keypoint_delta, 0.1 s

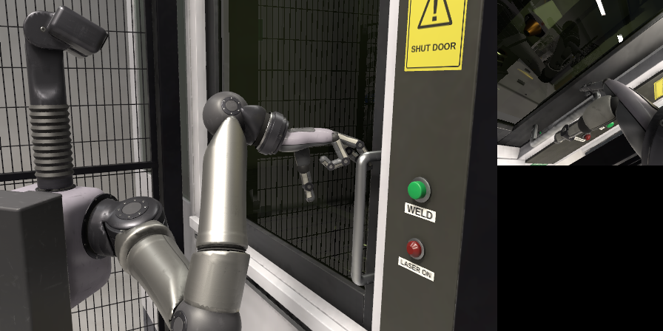R 139 152 680, 51 86 4, 86 -51 8, 81, tips 13 -10 103, 20 89 104, 3 90 105, -9 34 55. Camera 1417, 0 19 98, 100 0 0

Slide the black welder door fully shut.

R506500491501500501501499495t500500500i499500500m498506498r500500499
